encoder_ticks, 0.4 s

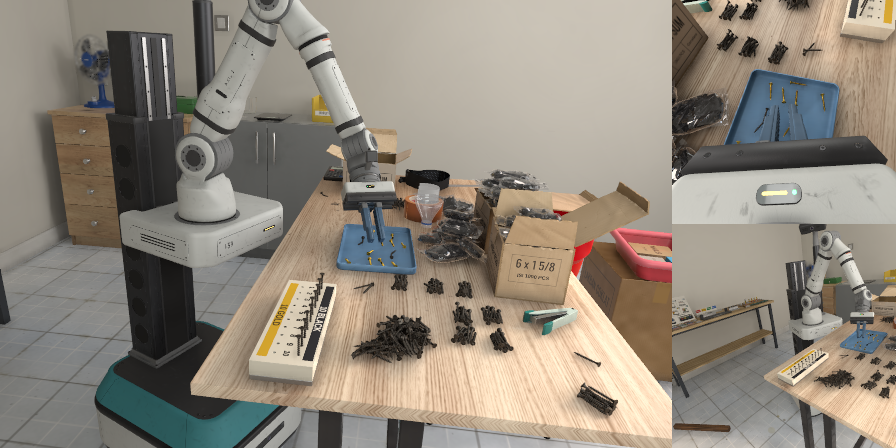R joints -18 22 130 -86 40 -41, 542 9 49, 50 -51 -70, -71 -70 0, 12. Torso joints 339. Base. Camera 969 -876 412, -48 81 -33, 85 52 4
1841,2299,3530,1072,2499,1585,12,339,0,0,2048

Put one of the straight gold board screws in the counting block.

1853,2305,3527,1054,2491,1588,12,339,0,0,2048
